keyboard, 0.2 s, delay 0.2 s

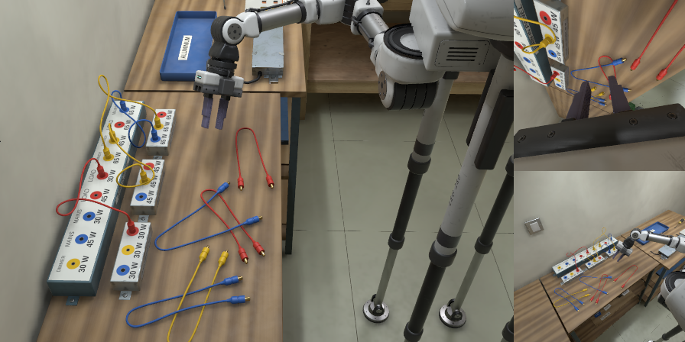R -114 830 1046, -19 84 -51, 80 43 42, 28. Base. Camera 1804, -1 69 73, 100 1 0

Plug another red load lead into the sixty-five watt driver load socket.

> d18 f28 s7 k5 e5 l11
